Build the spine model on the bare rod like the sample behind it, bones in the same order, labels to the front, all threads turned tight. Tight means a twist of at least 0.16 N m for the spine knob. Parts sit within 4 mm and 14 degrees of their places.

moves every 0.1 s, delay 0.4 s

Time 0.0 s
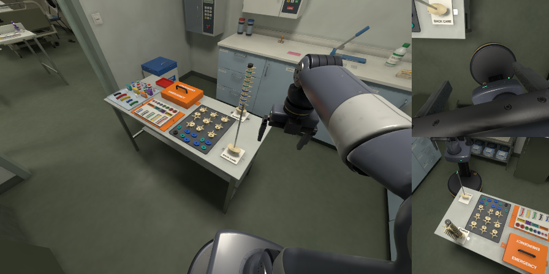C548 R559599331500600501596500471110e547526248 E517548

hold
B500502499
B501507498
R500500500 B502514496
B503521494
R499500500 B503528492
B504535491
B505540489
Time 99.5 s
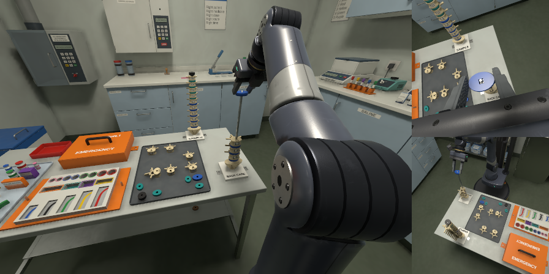C532 R530543392486576563598500522044e531534278 E488532

R500554500
R500550500
R500542500
R500530500
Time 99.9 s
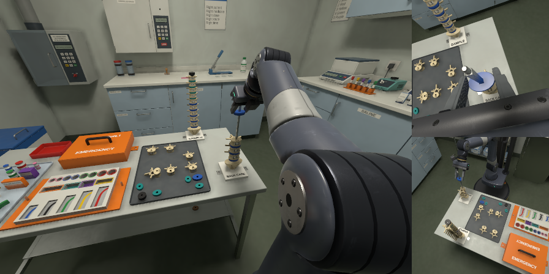C532 R530563392486576563598500522044e531533272 E488532

R500517500499500500510
R500506499499500500509
hold
hold
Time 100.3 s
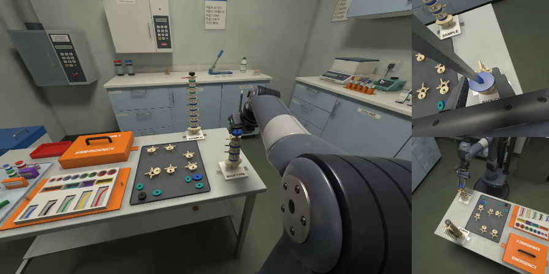C532 R530586392486576563598500522044e531533271 E488532

hold
hold
R502499493
R503499484500500500503
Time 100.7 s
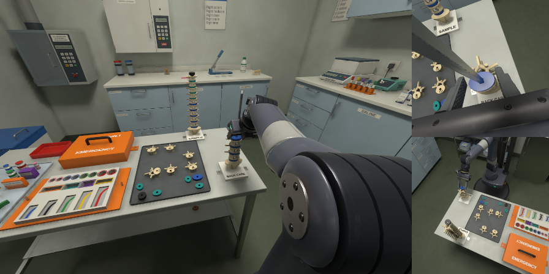C532 R530589392486577563598500522053e531533271 E488532

R501499475
R496502471
R481509475500501500500
R465516484500502500500
R455520492
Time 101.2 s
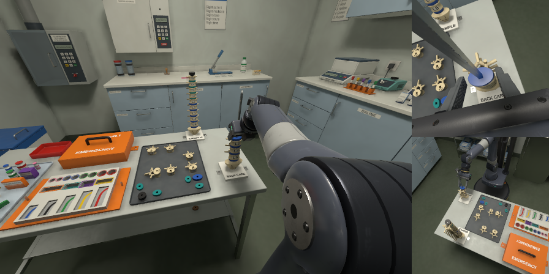C532 R531589388486577563598500522056e530533268 E488532

R451521497500501500500
R449520503500502500500
R449519508500502500500
R451517515
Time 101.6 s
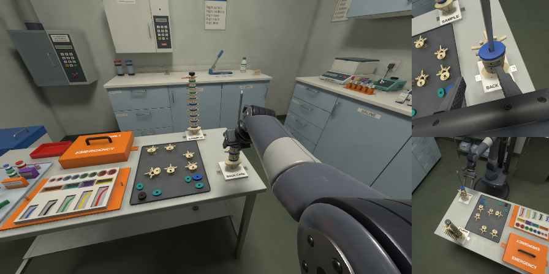C532 R523592379487577563598500520056e530533258 E488532

R451516520500502501500
R452515524
R454513526500501500500
R455513527500501500500
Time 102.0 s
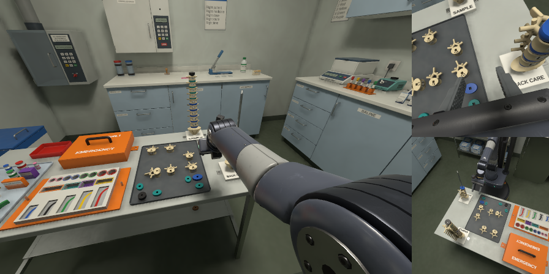C532 R501601379489577563598499518056e530533264 E488532

R454513528500502501500
R453513528
R454512527501501500500
R455512527501501500500
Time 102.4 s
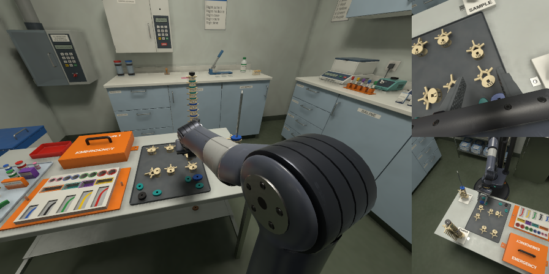C532 R477609390490577563599499516056e519535285 E488532

R454512527500502501500
R454513527500502501500
R454512527
R457512526501501500500
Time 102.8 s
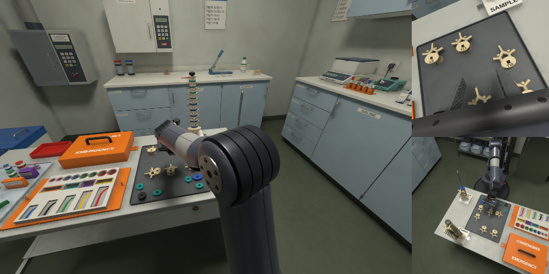C532 R457614402492577564599499514056e505544301 E488532

R460510523
R469508517
R482503510501500501500
R493500505
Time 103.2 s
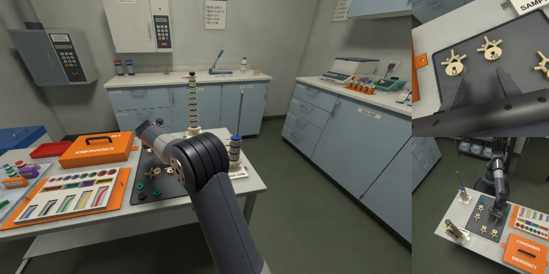C532 R439620413493577563599500511056e494554311 E488532

hold
R500499500500500500500
hold
hold
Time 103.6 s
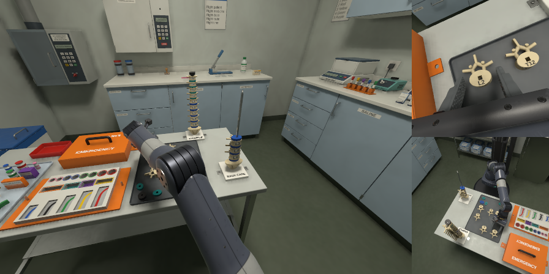C532 R425624421494577564599500510056e484567319 E488532

hold
hold
R502498499
R503497499
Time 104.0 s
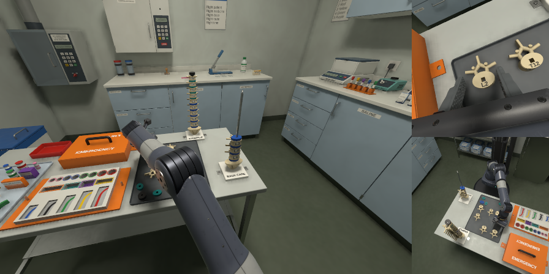C532 R424624421494577564599500510056e483568320 E488532

hold
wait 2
R501503502500498500500
R501509504500496500500
R501517504500496501500
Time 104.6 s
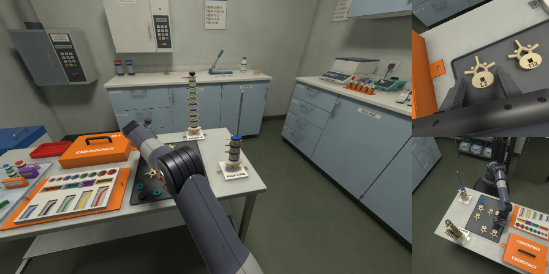C532 R425624421494577564599500510056e484568320 E488532

R500520502
R500516501500500500500
R500508500
R501503499
hold
